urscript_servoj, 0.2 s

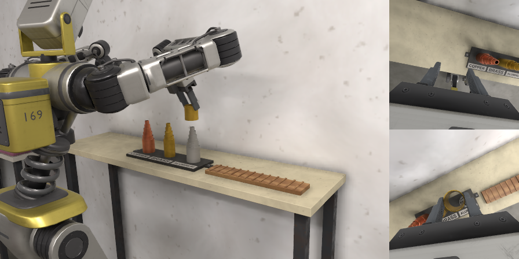R joints 109 35 -97 112 -101 89 -89, 472 -124 199, 44 -12 -89, -25 -97 0, 46. L joints 94 55 -76 118 -90 99 -118, 415 210 197, 21 -1 -98, -2 -100 0, 63. Torso joints 414. Base. Camera -481 -879 393, 77 60 -22, 61 -79 -4
servoj([1.9063, 0.6055, -1.6912, 1.9574, -1.7634, 1.5479, -1.5465]) # right
rq_move(148) # right
servoj([1.6465, 0.9604, -1.3235, 2.0642, -1.5737, 1.7220, -2.0681]) # left
rq_move(110) # left
set_torso([0.414])
set_base([0.000, 0.000, 0.0000])

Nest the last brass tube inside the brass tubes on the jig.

servoj([1.8980, 0.4558, -1.6684, 1.9297, -1.7507, 1.5684, -1.4603]) # right
rq_move(171) # right
servoj([1.6391, 1.1025, -1.2928, 2.0907, -1.5385, 1.7341, -2.1790]) # left
